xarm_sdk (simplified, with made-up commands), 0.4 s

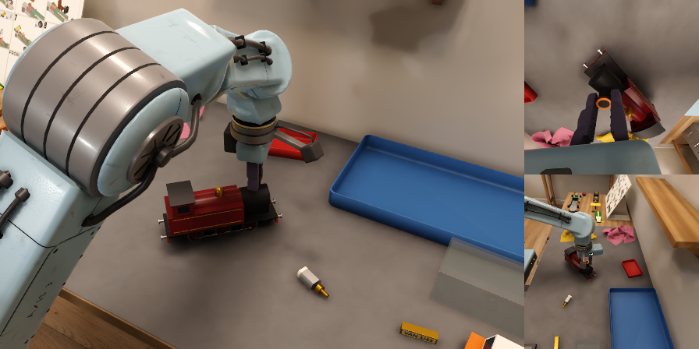R 560 -97 99, 0 -1 -100, -96 -27 1, 19. Base. Camera 56 -373 563, 70 36 -62, 47 -88 2
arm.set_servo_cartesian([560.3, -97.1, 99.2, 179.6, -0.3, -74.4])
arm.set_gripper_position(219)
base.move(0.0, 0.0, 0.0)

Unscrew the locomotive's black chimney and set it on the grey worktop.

arm.set_servo_cartesian([561.4, -99.8, 98.2, 179.7, -0.4, -59.8])
arm.set_gripper_position(396)
base.move(0.0, 0.1, 0.0)
